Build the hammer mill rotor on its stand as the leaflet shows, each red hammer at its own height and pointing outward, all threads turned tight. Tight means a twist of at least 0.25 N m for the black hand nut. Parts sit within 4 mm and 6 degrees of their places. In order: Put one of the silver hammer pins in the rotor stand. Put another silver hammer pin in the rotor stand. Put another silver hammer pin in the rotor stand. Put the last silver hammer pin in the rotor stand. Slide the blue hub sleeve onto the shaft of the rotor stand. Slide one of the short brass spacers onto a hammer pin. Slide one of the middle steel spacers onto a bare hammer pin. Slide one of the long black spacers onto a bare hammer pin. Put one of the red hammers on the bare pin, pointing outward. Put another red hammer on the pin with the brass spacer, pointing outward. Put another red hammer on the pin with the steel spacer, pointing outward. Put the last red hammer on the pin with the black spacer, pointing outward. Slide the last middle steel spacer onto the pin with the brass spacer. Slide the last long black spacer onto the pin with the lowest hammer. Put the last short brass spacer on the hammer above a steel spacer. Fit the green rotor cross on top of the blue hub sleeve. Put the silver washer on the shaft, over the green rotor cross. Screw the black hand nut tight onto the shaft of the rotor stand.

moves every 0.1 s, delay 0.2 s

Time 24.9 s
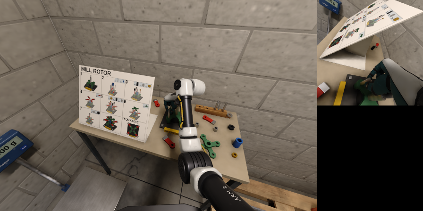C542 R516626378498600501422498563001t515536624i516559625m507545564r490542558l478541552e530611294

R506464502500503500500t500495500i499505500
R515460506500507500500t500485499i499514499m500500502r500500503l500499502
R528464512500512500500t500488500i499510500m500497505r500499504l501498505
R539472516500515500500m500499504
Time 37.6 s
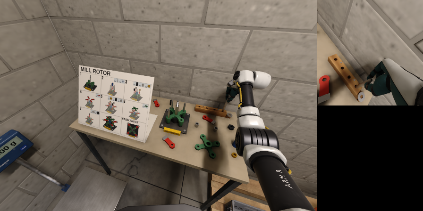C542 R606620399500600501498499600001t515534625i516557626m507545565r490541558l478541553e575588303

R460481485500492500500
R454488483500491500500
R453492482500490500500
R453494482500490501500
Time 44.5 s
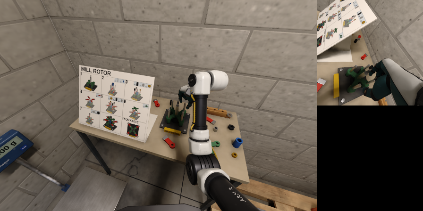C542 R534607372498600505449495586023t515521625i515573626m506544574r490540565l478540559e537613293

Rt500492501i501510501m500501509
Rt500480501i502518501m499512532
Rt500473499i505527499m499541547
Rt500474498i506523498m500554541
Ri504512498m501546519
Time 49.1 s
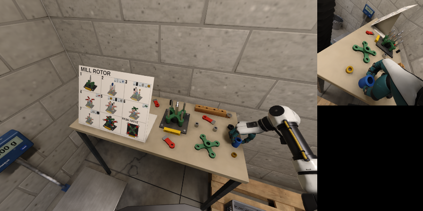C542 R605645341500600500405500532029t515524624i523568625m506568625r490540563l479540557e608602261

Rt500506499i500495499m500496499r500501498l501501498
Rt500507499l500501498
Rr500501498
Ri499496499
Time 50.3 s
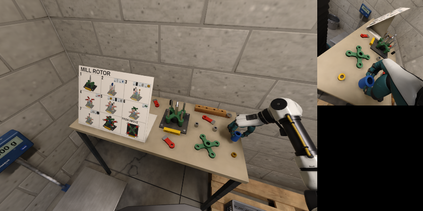C542 R599633345501600500407501537027t515524625i524566625m506567625r490542558l478541553e608600262

R456470530500509500500l500501498
R456472530500509500500
R455473531500509500500
R454474530501509500500
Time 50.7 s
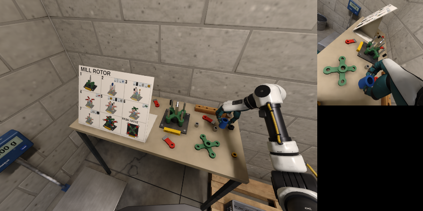C542 R582621357501600499413501548026t515525624i524566626m506567625r490542557l478542552e597605275

R454473530501509500500
R454474529500508499500
R453474529500507500500
R452475526501504500500
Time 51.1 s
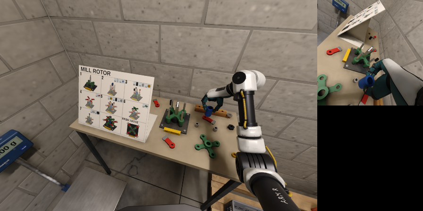C542 R565611370500600500419500559026t515525624i524566626m506567625r490542557l478542551e577606291

R451475523
R449477519501497500500
R447480515501492500500
R453485510501488499500
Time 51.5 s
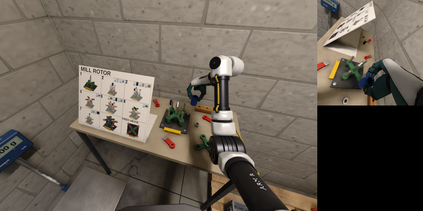C542 R545602381500600500422500563026t515525624i524566626m506567625r490542557l478542551e556599303

R464491505500488499500
R478496501500492499500
R490498499500496500500
hold
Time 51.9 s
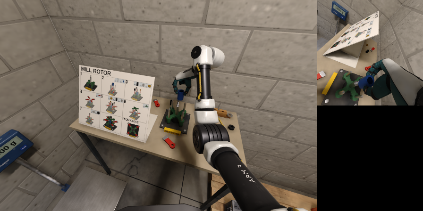C542 R529598385501600500414501551026t515525624i524566626m506567625r490542557l478542551e543591309

hold
hold
hold
R499502497
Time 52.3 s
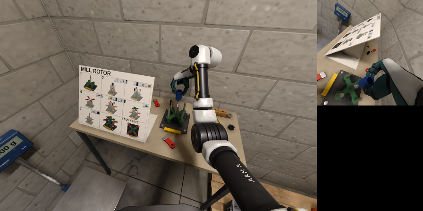C542 R527598385501600500413501549026t515525624i524566626m506567625r490542557l478542551e541590309

R499506497500501501500
R500513497
R500516498500500501500
R499520498
R498519499
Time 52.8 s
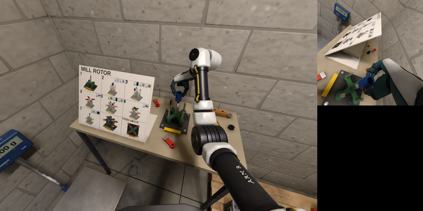C542 R527601384500600500413500549026t515525624i524566626m506567625r490542557l478542551e541592308

R498516499
R498513499
R499515499
R499521498
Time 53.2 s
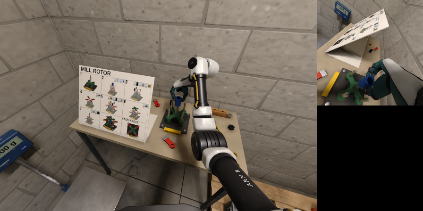C542 R527609384499600500413500549026t515525624i524566626m506567625r490542557l478542551e541597305

R499523499
R499524499
R499524499
R499523498
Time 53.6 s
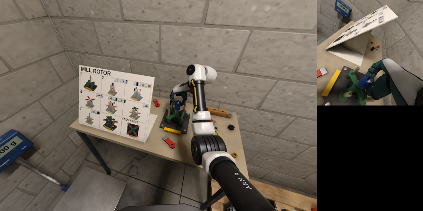C542 R527618384499600500413500549026t515525624i524565626m506567625r490542557l478542551e541600303

R499517498
R499509499
hold
R499499499
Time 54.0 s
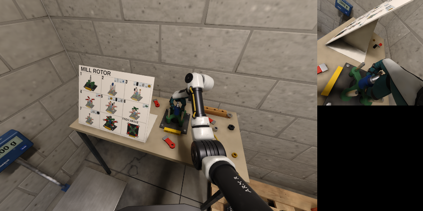C542 R527627384499600500413500549026t515525624i524565626m506566625r490542557l478542551e542604301

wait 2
Rt501505499i500498499m500498499
R499498499t499500500i500499500m500499500
R499488499t500498500i500502500m500502500
R499475499t500496500i500504500m500505500
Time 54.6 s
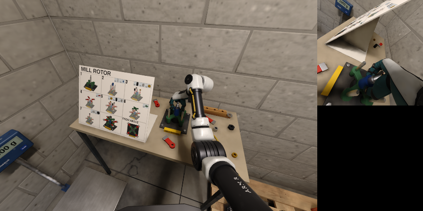C542 R527628385499600500413500549026t515525624i524565626m506566625r490542557l478542551e542604301

R499462499t500490500i500513500m500511500r500499502l500499501
R499457498t500492500r500499504l500500503
R503457495499503500500t500495500i500508500l500499504
R510461490500508500500r500497504
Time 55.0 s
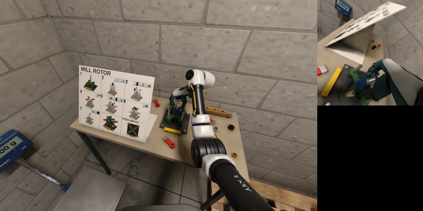C542 R527620384499600500413500549036t515520625i524570626m506572625r490542557l478542551e542601303

R523476481500517500500t501501500r500499505l501498505
R533493472500525500500l501498503
R540509466499529500500r500501504l501499503
R540517464500529499500l500500502
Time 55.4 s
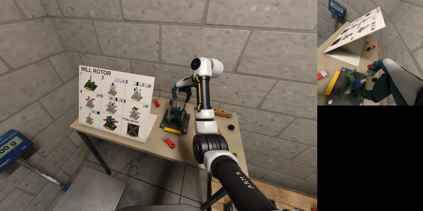C542 R532606381499600500419499559048t515515625i524578626m506578625r490540562l478540556e544600303

R539522465500527499500
R538525465499526499500l500500501
R538526465499525500500
R537526465500524500500
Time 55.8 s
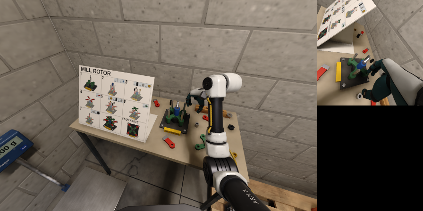C542 R548612368500600501448499586047t515516625i524578626m506578625r490540566l478539559e554616290

R537526466500524500500
R537526466500524499500
R537527466499524499500
R537527466499524500500
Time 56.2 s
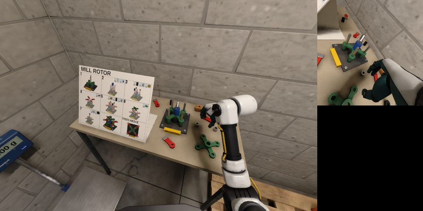C542 R564623354499600500481500598047t515516625i524578626m506578625r490540566l478539560e568626270

R537526466500524500500
R537527466500524500500
R536527467500524499500
R534525469500523499500
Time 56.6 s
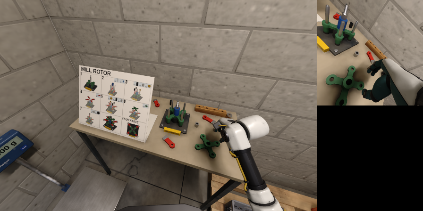C542 R579635341500600500514500599047t515516625i524578626m506578625r490540566l478539560e585626248

R527519476500518500500
R518513483500512500500
R509507492500507500500
hold
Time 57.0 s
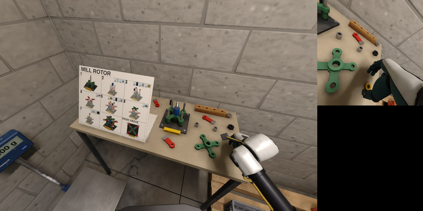C542 R593645329500600500543500590047t515516625i524578626m506578625r490540566l478539560e600616230

hold
hold
hold
hold
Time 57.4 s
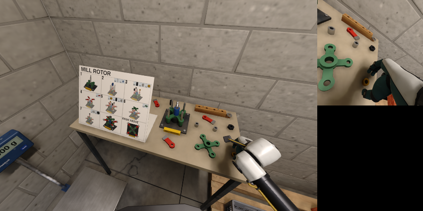C542 R596647326500600500549500587047t515516625i524578626m506578625r490540566l478539560e603613227

R499499501
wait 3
R501505501t500512500i500487500m500488500
R503511502499500500500
R503513502t500512500i500487500m500487500
R500511502t500507500i499493500m500494500
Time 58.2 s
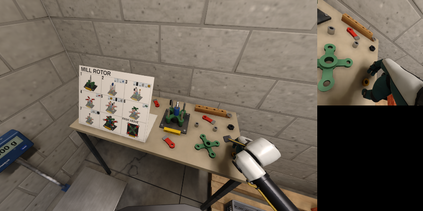C542 R596647327500600500549500587047t515516625i524578626m506578625r490540566l478539560e602614227

R499507500i500494500m500494500
R498502500t500504500
Rt500503499i500498499m500498499
Rt501507497i499497498m500497498r500500497l500500498
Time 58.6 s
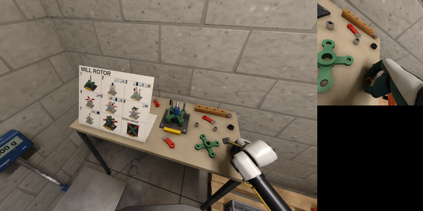C542 R597652327500600500549500587019t515529625i524563626m506564626r490540566l478539560e599617227

Rl501500497
Rt501509498i499495499m500496499
Rm500496499r500500497l501501497
R499494500
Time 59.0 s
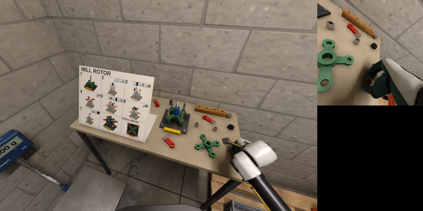C542 R597653327500600499549501587017t515530624i524561625m506562625r490541565l478539559e599617227

R499484501
R493473508501498499500t501508498r500500497l500500498
R483465518501494499500
R474464528500491500500
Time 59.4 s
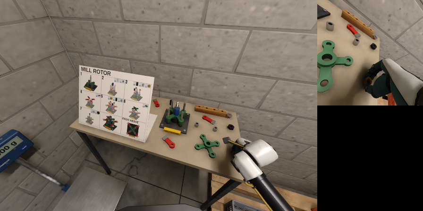C542 R597650327500600499549501587016t515530624i524561626m506562625r491541561l479540555e601615228

R469468534499490500500r499501498l500501499
R466472538500489499500
R464475538500488499500
R464477538500488499500
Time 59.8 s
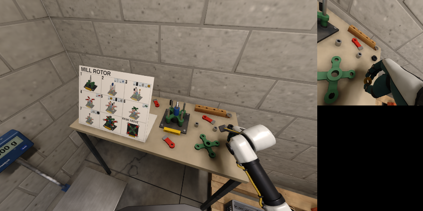C542 R588637337500600500540500592016t515530624i524561626m506562625r490541559l479540553e589624243

R465478538500488499500
R465479537500488500500
R465479537500488500500
R465480538500488499500
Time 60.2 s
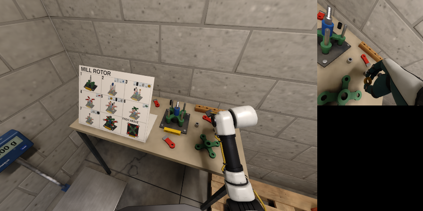C542 R575628352501600500524500597016t515530624i524561626m506562625r490541558l478541553e565629266

R464480538501488499500
R464481538501488500500
R464483538501488500500
R464486539500488500500
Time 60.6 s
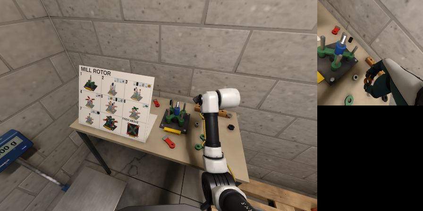C542 R561621368502600499507500600016t515530624i524561626m506562625r490541558l478541553e549622283

R464489538500488499500
R468493533501489500500
R475496524501492500500
R485498514501495500500
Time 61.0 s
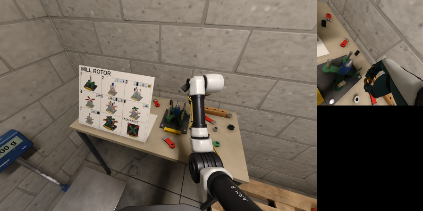C542 R547615384502600499490501599016t515530624i524561626m506562625r490541558l478541553e539610295

hold
hold
hold
hold
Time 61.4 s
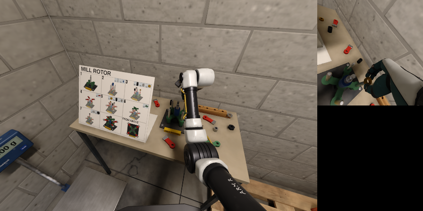C542 R540615391503600500481500598016t515530624i524561626m506562625r490541558l478541553e535605299

R499499499
hold
hold
R499498498
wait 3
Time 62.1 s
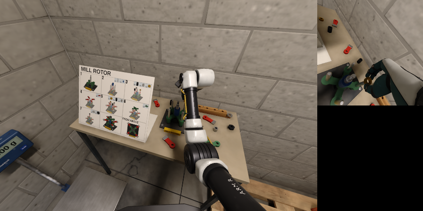C542 R540615391503600500481500598016t515530624i524561626m506562625r490541558l478541553e535605299

R500501499499500501500
R500505499498500503500
R500508499
R499510499
R499510499
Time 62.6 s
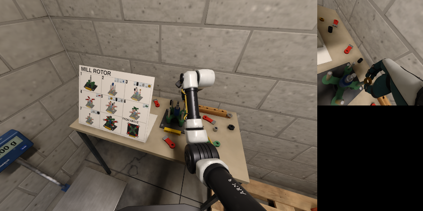C542 R540616391501600499481501598016t515530624i524561626m506562625r490541558l478541553e536605299

R498510499
R499513499
R499518499
R499520498
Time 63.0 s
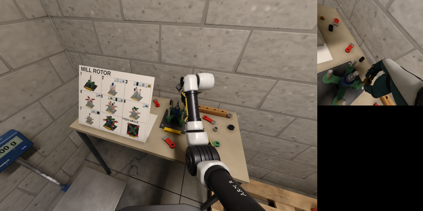C542 R540621391500600499481501598016t515530624i524561626m506562625r490541558l478541553e537607298

R499520499
R499520499
R499519499
R499513499
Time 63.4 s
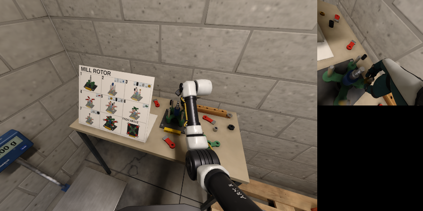C542 R540629391500600498481501598016t515530624i524561626m506562625r490541558l478541553e537610295

R499508499
R499503499
hold
hold
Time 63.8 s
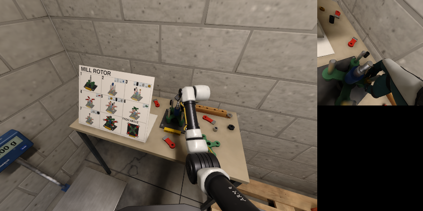C542 R540636391500600499481501598016t515530624i524561626m506562625r490541558l478541553e537612294

Rt500504499i500498499m500498499
R499497499500500499500t499500500i500499500m500499500
R499489498t500498500i500502500m500502500
R499479499t500496500i500505500m500505500
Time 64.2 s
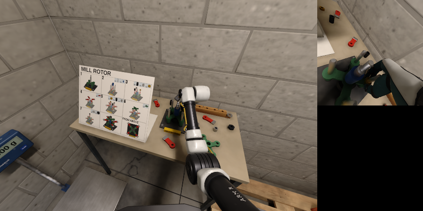C542 R540636391500600499481501598017t515530624i524561625m506562625r490541558l478541553e537612294

R499467499t500490500i500513500m500511500r500500502l500500502
R500462499t500486500i500516500m500515500r500500503
R505463499t500490500i500512500m500511500r500500504l501497503
R513470499501501500500r500500502l501498503
